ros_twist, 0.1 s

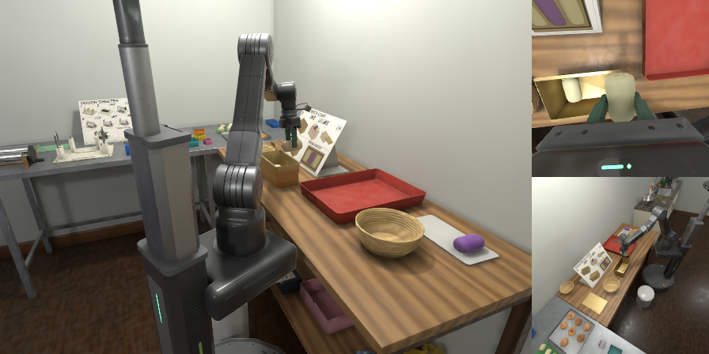R 581 272 198, 1 -12 -99, -36 -93 11, 45. Base. Camera -434 -629 615, 63 67 -39, 72 -69 -1

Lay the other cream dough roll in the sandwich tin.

twist: {linear: {x: -0.018, y: 0.121, z: -0.067}, angular: {x: -0.16, y: 0.17, z: -0.04}}
gripper: {position: 0.044}
cmd_vel: {linear: {x: 0.000, y: 0.000}, angular: {z: 0.00}}
